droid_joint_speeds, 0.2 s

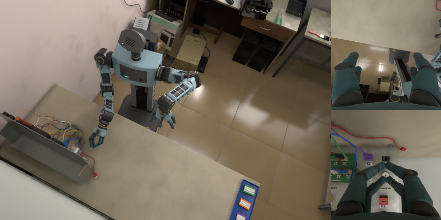R joints 17 -7 -23 100 -31 -69 -58, 618 -109 127, 84 -16 -53, 18 98 -1, 0, tips 19 -7 131, 19 6 132, -19 8 131, -19 -6 132. L joints 153 40 -129 74 -50 109 -65, 455 300 460, 0 0 -100, 0 -100 0, 112, tips 19 66 131, 19 -66 131, -19 -66 131, -19 66 131. Torso joints 644. Base. Camera 1040 372 1730, -46 -5 -89, -27 96 8

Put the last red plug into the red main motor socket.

[0.34, -0.05, 0.10, -0.76, 0.01, 0.32, 0.20, 1.00, 0.000, 0.016, -0.011, 0.000, -0.030, -0.016, 0.000, -0.025, -0.014, 0.000, 0.030, -0.016, 0.01, 0.01, 0.00, 0.01, 0.00, 0.00, 0.00, 0.00, 0.000, 0.000, 0.000, 0.000, 0.000, 0.000, 0.000, 0.000, 0.000, 0.000, 0.000, 0.000, 0.000, 0.000, 0.000, 0.00]
